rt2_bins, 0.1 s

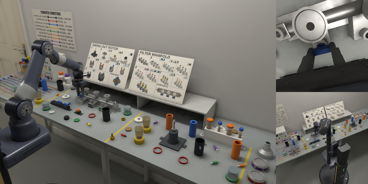R 565 57 74, 0 0 -100, 0 -100 0, 37. Base. Camera -536 -1184 853, 75 50 -43, 55 -84 -1

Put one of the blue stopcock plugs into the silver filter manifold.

0 128 128 126 128 128 128 189 128 128 128
